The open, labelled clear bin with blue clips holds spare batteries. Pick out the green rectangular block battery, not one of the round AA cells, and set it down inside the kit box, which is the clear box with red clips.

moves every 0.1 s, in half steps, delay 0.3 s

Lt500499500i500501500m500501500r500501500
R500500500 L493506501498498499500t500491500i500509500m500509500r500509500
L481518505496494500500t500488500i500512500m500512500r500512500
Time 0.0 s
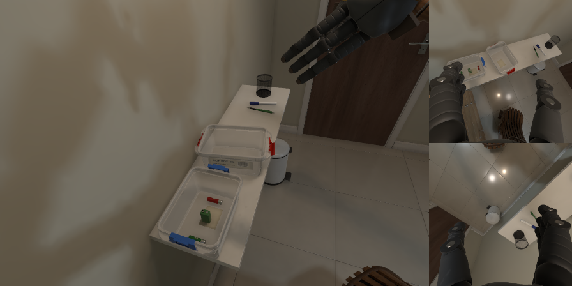C540 R609581476500600500408500460126t500425645i523574647m500574647r477574647e669552422 L542543359455573551573497569126t500576645i523426647m500426647r477426647e566551260

R500500500 L464532513491490501500t500489500i500511500m500511500r500511500
L447546517487484499500t500491500i500511500m500511500r500511500
L436558519484482498500t500493500i500511500m500511500r500511500
L431566519481480499500t500494500i500511500m500511500r500511500
L430568516481480499500t500494500i500511500m500511500r500511500
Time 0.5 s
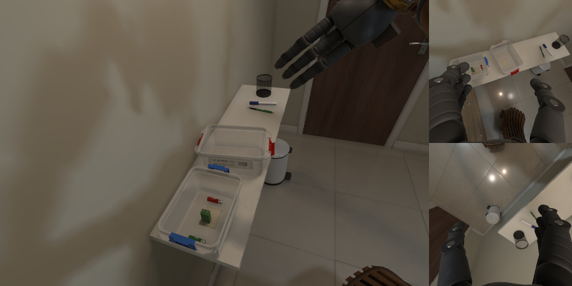C540 R609581476500600500408500460126t500425645i523574647m500574647r477574647e669552422 L536548361452576545569501573108t500564645i523438647m500438647r477438647e561552263

L430570512482480497500t500493500i500511500m500511500r500511500
L432572508480480496500t500492499i500511500m500511500r500511500
L433574504479482493500t500491499i500511500m500511500r500511500
L435574501480482491500t500490500i500512500m500512500r500512500
L434574496482484492500t500490500i500511500m500511500r500511500
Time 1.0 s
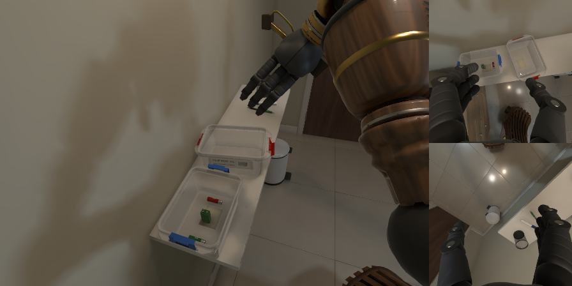C540 R609581476500600500408500460126t500425645i523574647m500574647r477574647e669552422 L517567365449583522554512583084t500556646i523455647m500455647r477455647e548560277

L436576493482484492500t500490500i500505500m500505500r500505500
L437580489481484488500t500490500i500504500m500504500r500504500
L442578484482486486500t500489500
L444578483484488487500t500499500
L445578481484488487500t500491499i500507499m500507499r500507499
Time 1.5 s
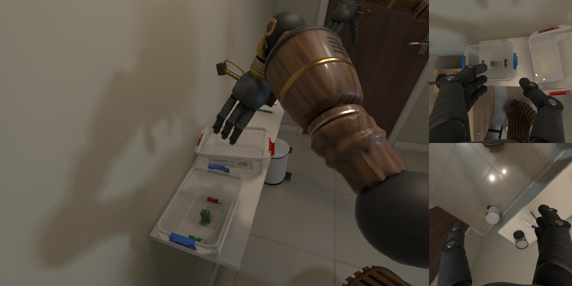C540 R609581476500600500408500460126t500425645i523574647m500574647r477574647e669552422 L498589364455589497542524587057t500543645i523468647m500468647r477468647e544561285

L447578478485488485500t500496500i500501500m500501500r500501500
L453574478486490486500t500490498i500504499m500504499r500504499
L462564482490492487500t500497500i500497500m500497500r500497500
R502498496 L476544485493494491500t500499500i500498500m500498500r500498500
L487526490496496494500
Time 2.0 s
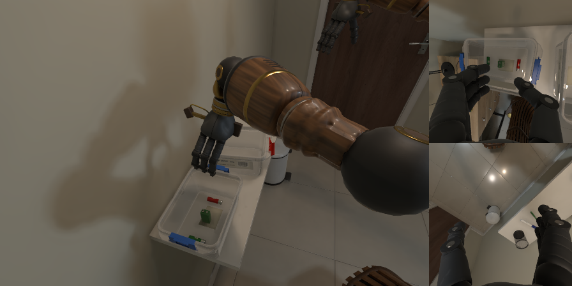C540 R609581476500600500408500460126t500425645i523574647m500574647r477574647e669552422 L483612358470593477536533587044t500534645i523472647m500472647r477472647e542554295

L494514498499498497500
L498504504
L500500504
hold
hold
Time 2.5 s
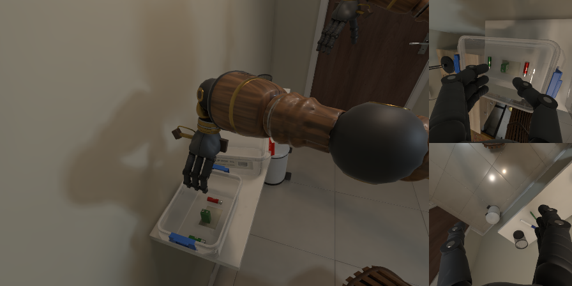C540 R609581475500600500408500460126t500425645i523574647m500574647r477574647e669552422 L478622355478593471534535587043t500531645i523471647m500471647r477471647e541551304

hold
L500498494
L503498493
hold
hold
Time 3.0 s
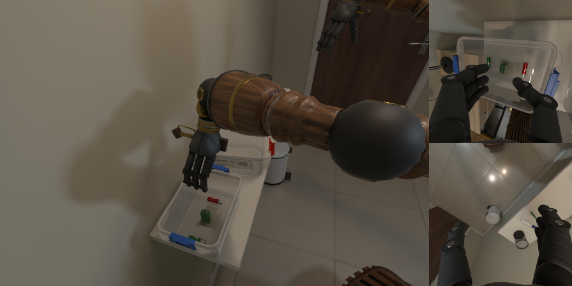C540 R609581476500600500408500460126t500425645i523574647m500574647r477574647e669552422 L478622356478593471534535587043t500531645i523471647m500471647r477471647e541551305

hold
L500512496501500498500
L498526488
L498540484502500496500
L497550481502500494500
L497560481502498494500
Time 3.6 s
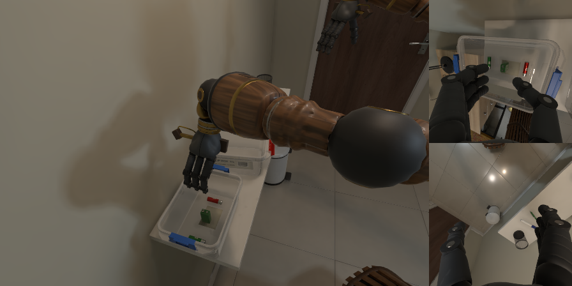C540 R609581476500600500408500460126t500425645i523574647m500574647r477574647e669552422 L478623355478593472534535587043t500531645i523471647m500471647r477471647e541553303

L499564482502498494500
L502558486500500496500
L503550488
L501538492501500498500
L503528493501500498500
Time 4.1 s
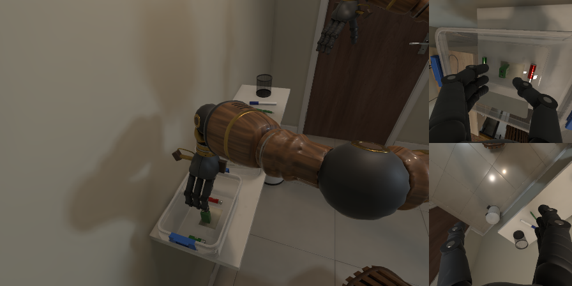C540 R608581476500600500408500460126t500425645i523574647m500574647r477574647e669552422 L477638350483595473535531588043t500531645i523471647m500471647r477471647e538564299

R501498498 L503522493
L502518494
L501510498
hold
R501498498 L501500498
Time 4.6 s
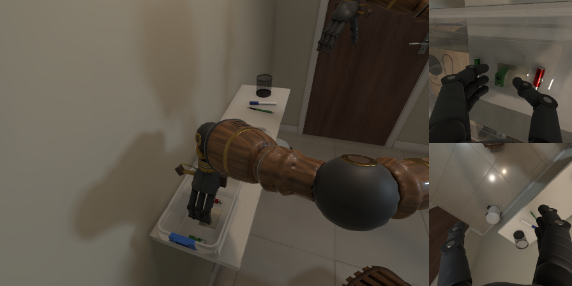C540 R609581476500600500408500460126t500425645i523574647m500574647r477574647e669552422 L478648348485595473536531588043t500531645i523471647m500471647r477471647e537569299

hold
R501498498
L501498503t500496500i500504500m500504500r500504500
Lt500488500i500512500m500512500r500512500
hold
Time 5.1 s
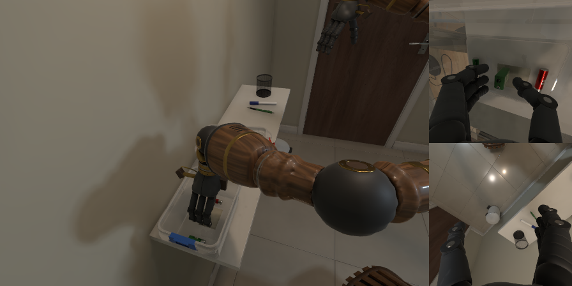C540 R609581476500600500408500460126t500425645i523574647m500574647r477574647e669553422 L478650347485595473536531588043t500531645i523471647m500471647r477471647e537570298

Lt500488500i500512500m500512500r500512500
L501498498t500491500
Lt500492498i500505499m500505499r500505499
Lt500499500i500503500m500501500r500503500
Lt500492497i500504499m500505498r500504499
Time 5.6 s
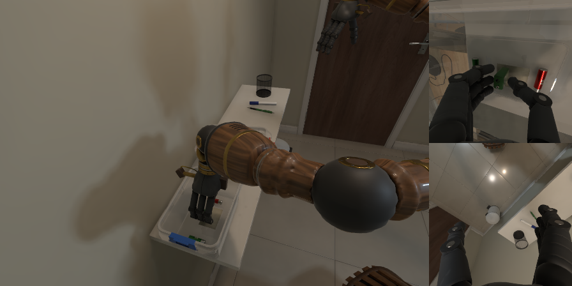C540 R608581476500600500408500460126t500425645i523574647m500574647r477574647e669553422 L478650348485595473536531588022t500521645i523482647m500482647r477482647e537569298

Lt500481491i500510496m500512495r500510496
Lt500470483i500515493m500519492r500515493
Lt500471483i500514494m500520492r500514494
L497488501500504500500t500475486m500525490
L497472503499508502500t500481490i500501501m500532487r500503500
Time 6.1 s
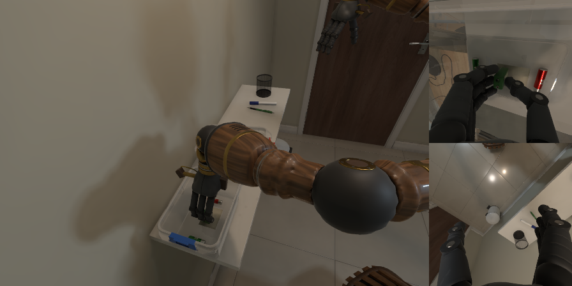C540 R609581476500600500408500460126t500425645i523574647m500574647r477574647e669553422 L478650348485595473536531588014t500515644i523489645m500484647r477489645e537569298

L493454506498514504500t500485493i500497503m500534486r500500501
L492442510498520506500t500488495i500495504m500526491r500498502
L492430518499526508500t500490496m500524492r500497502
L493426527501532509500t500491496i500496501m500522492r500496501
L498432536502534510500t500494498i500496501m500520493r500495502
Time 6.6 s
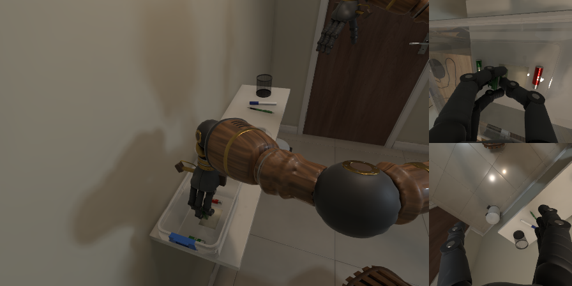C540 R608581476500600500408500460126t500425645i523574647m500574647r477574647e669553422 L477646348483595473539531586011t500506641i523501641m500477649r477502640e537569297

L503442545504532510500t500497499i500496501m500518494r500495502
L504452552504532510500t500498499i500496501r500495502
L506458557505534509500m500516495
L508460558506534507500t500496498m500515495
L512464559507534505500t500494498m500517494
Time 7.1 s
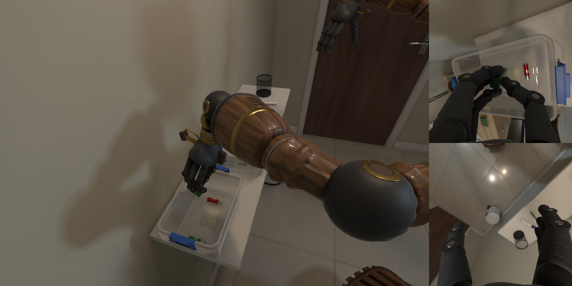C540 R609581476500600500408500460126t500425645i523574647m500574647r477574647e669553422 L475626357467593482561535571013t500510644i523495644m500480648r477497643e539565294

R501498498 L517472557507534503500t500492497i500501500r500501500
L521480554507536503500t500490496i500502499
R503498499e501494498 L525490558506536502500
R502500501e503490497 L531498565504534500500t500489496m500516494
L536504565503536497500i500501500
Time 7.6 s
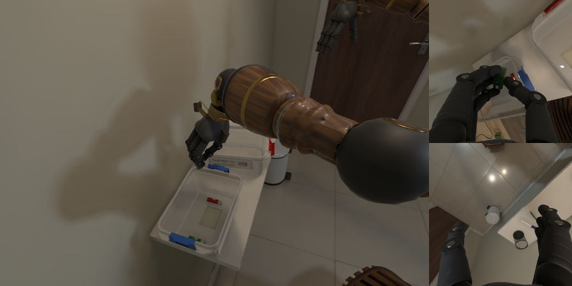C540 R608581476500600500408500460126t500425645i523574647m500574647r477574647e669553422 L477616372458591497577537552013t500514645i523493645m500483647r477494644e542553298

L538506559502536496500t500490496
L540508556502534496500m500515494
R501498498 L539508551502534496500t500491496i500499500m500513495r500499500
R499498497 L540508549500534496500t500492497i500499501r500499501
L540510549498534495500
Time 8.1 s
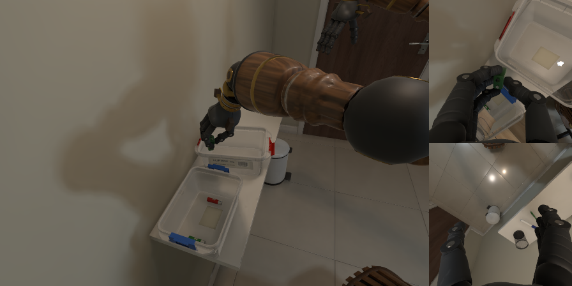C540 R609581476500600500408500460126t500425645i523574647m500574647r477574647e669552422 L487615391462591516591535521013t500514645i523494644m500484647r477495644e545543306

L535510545498530495500m500515495
R502500501 L530508537498524495500t500493497m500513495
L520504524498516495500m500512496r500499500
L512500512499510497500t500494498i500499500
L506500502t500495498m500511496
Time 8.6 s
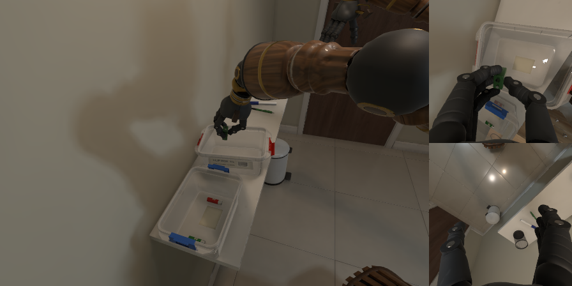C540 R608581476500600500408500460126t500425645i523574647m500574647r477574647e669553422 L497618404471592525595532493013t500514645i523493645m500484647r477494645e548535318

L503500499m500512496
Lt500494498
Lt500493497m500513495
Lt500492497
Li500501500r500501500
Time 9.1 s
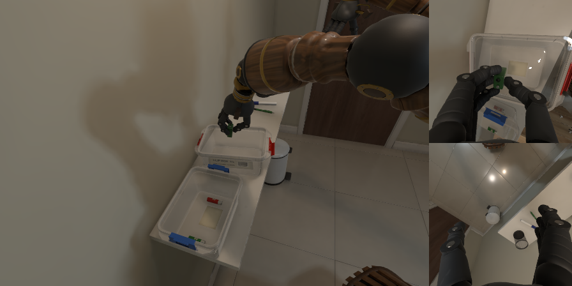C540 R608581476500600500408500460126t500425645i523574647m500574647r477574647e669553422 L501619409476593526594529482013t500515645i523493645m500484647r477493645e550533322

R501498498 L502496501
hold
R501500498 L500498500
hold
hold
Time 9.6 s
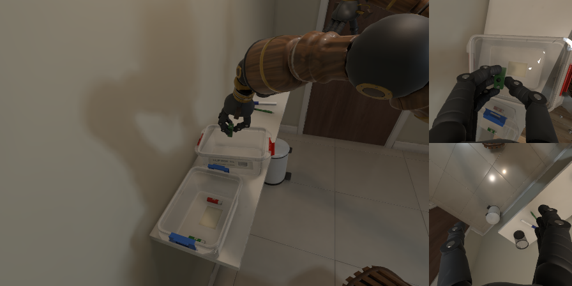C540 R609581476500600500408500460126t500425645i523574647m500574647r477574647e669553422 L502619410476593526594529482013t500515645i523493645m500484647r477493645e550533322

R500498500
L501506498498500499500t500493498i500499500m500512496r500499500
L503520497497500497500
Re501492498 L505540498493500495500
L504558495490500494500m500511496
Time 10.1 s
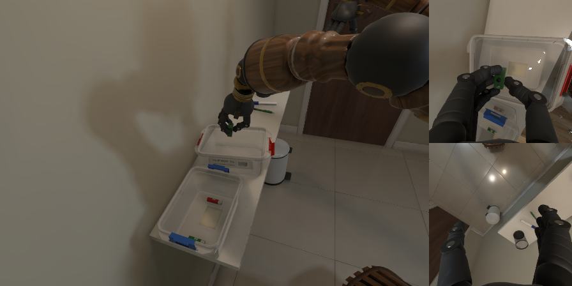C540 R608581476500600500408500460126t500425645i523574647m500574647r477574647e669553422 L501619410476593526594529482013t500515645i523493645m500484647r477494645e550533323

L502566494488500493500
L502572494486500492500t500493497m500510496
L505568493486500492500
L504558495489500495500
R501498498e498508504 L503544497491500496500m500511496
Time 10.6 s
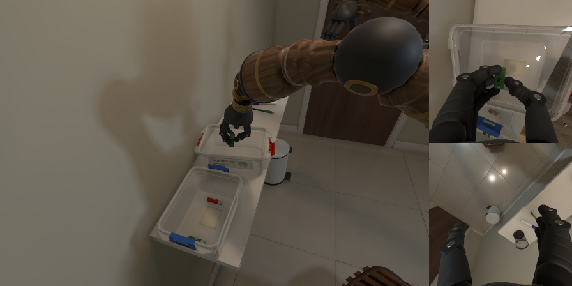C540 R609581476500600500408500460126t500425645i523574647m500574647r477574647e669552422 L502632409481596519595523480013t500515646i523493645m500485647r477493645e549536330

L503530497494500498500
L503520497496500498500t500492497i500501500m500512496r500501500
L502516496496500498500t500491497
L501510498
L501504498
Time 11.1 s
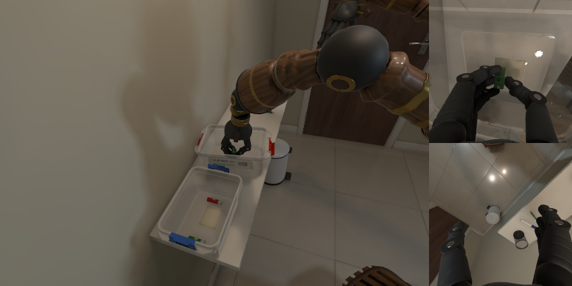C540 R608581476500600500408500460126t500425645i523574647m500574647r477574647e669552422 L503647408486599509596516478013t500515645i523493645m500484647r477493645e548541342

Lt500493497m500511496
hold
Lt500494497i500499500m500510496r500499500
Lt500494498m500510497
Lm500511496
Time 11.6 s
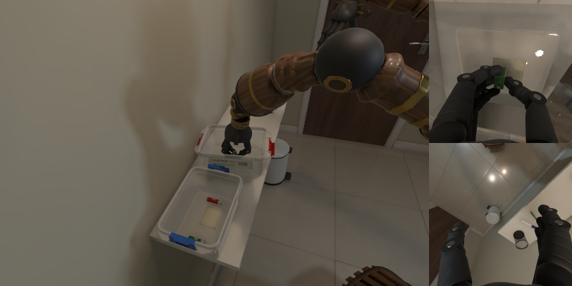C540 R609581476500600500408500460126t500425645i523574647m500574647r477574647e669552422 L503649407486599507596515478013t500515645i523493645m500484647r477493645e548542343

L501500498t500491497i500501500m500512496
Lr500501500
hold
L498500499
Lm500511496
Lt500494498m500508498
Lt500498499m500503499
Lt500501500i500499500m500499500r500499500
R501498498 L501502498t500502500i500497500m500498500r500497500
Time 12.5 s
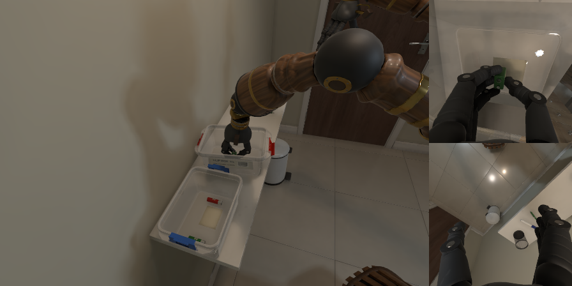C540 R609581476500600500408500460126t500425645i523574647m500574647r477574647e669552422 L503649407486599507596515478013t500515645i523494645m500484647r477494645e548542343

Lt500504500i500496500m500497500r500496500
L502500501t500505500i500495500m500496500r500495500
Lt500511499i500485501m500489499r500485501
Lt500518499i500478501m500483499r500478501
Li500478501m500486499r500478501
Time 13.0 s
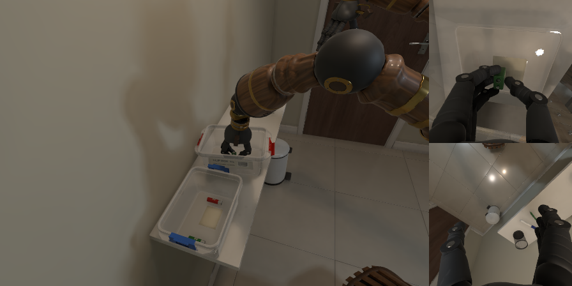C540 R608581475500600500408500460126t500425645i523574647m500574647r477574647e669552422 L503650406486599507596515478019t500517645i523491645m500481647r477491645e548542343

L500498500m500492500
Re502492494 Lt500506500
L500500496
L499498497
L499490502506500502500
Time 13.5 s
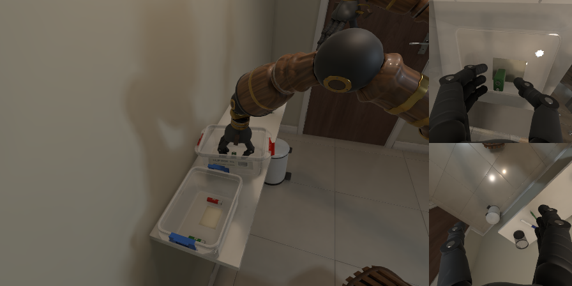C540 R609581476500600500408500460126t500425645i523574647m500574647r477574647e669553422 L503650407486599507596515478051t500534645i523468646m500466647r477467646e548542344

L498480504511500505500
L496474505516500504500
L495468507519502506500
L494458508525502508500
L493446512529500508500
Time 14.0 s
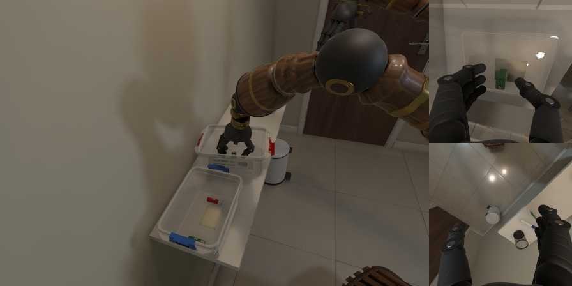C540 R608581476500600500408500460126t500425645i523574647m500574647r477574647e669552422 L502647408484598513596518479053t500536645i523466646m500465647r477466646e547541340

L492434514531500509500
L491426516533502509500
L492418514532502507500
L495414511526500505500
L500414506520500504500
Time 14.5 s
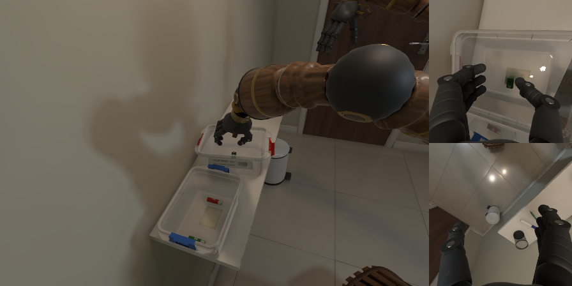C540 R608581476500600500408500460126t500425645i523574647m500574647r477574647e669552422 L500634411478591535594529484053t500536645i523466646m500465647r477466646e545541322

L500420506516500504500
R500500500 L498440504510500502500
L497460501
L498480499502498501500
hold
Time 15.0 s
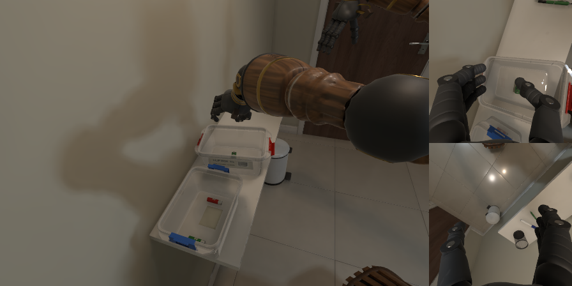C540 R609581475500600500408500460126t500425645i523574647m500574647r477574647e669553422 L499609415474579556592537491053t500536645i523466646m500465647r477466646e545544305

L503500499500500500500
hold
R502500501 L502500501
hold
hold
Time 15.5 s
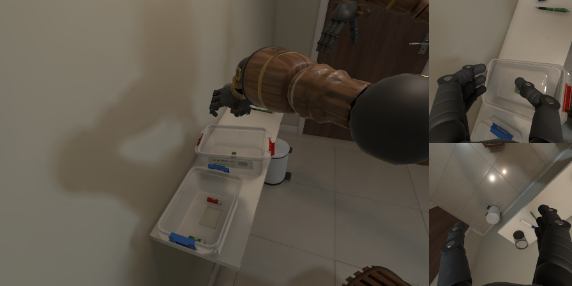C540 R609581476500600500408500460126t500425645i523574647m500574647r477574647e669553422 L499606415473578557592537492053t500536645i523466646m500465647r477466646e545543303

hold
R501498498
hold
hold
hold
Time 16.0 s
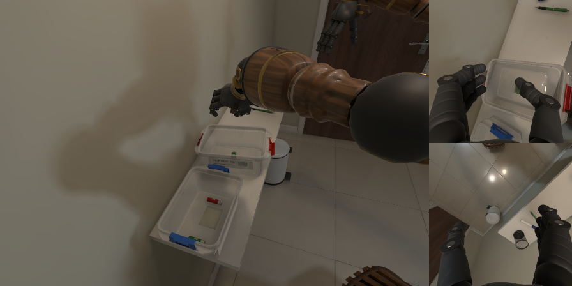C540 R609581476500600500408500460126t500425645i523574647m500574647r477574647e669553422 L499606415474578557592537492053t500536645i523466646m500465647r477466646e545543304

hold
hold
hold
hold
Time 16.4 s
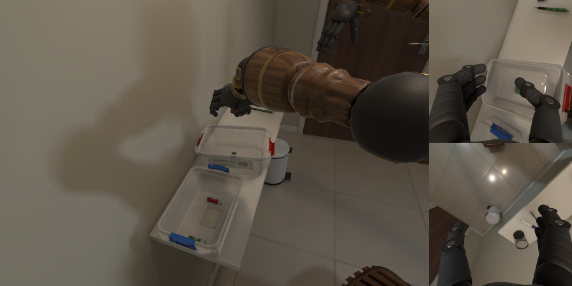C540 R609581476500600500408500460126t500425645i523574647m500574647r477574647e669553422 L499606415474578557592537492053t500536645i523466646m500465647r477466646e545543304

hold
hold
hold
hold
hold
R502498496 L501498498
hold
L502498501
hold
L500500504
hold
L501498498
hold
L500498496
hold
hold
hold
hold
hold
hold
hold
hold
hold
hold
hold
hold
R501498498
hold
L501500498
R498500499
R500500500
hold
hold
hold
L502498501
hold
hold
hold
hold
hold
hold
R500500500
L500500500
hold
hold
R501498498
hold
hold
hold
hold
hold
hold
hold
hold
hold
hold
hold
R501498498 L501498498
hold
Re504490495 L502498501
R503500503
L501500503
Re500502500
hold
hold
hold
hold
hold
hold
hold
hold
hold
hold
hold
hold
hold
hold
hold
hold
hold
hold
R500498496
hold
R499500497
hold
R499500502
hold
hold
L503498499
L502498501
hold
hold
hold
hold
hold
hold
hold
R500500500
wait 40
done
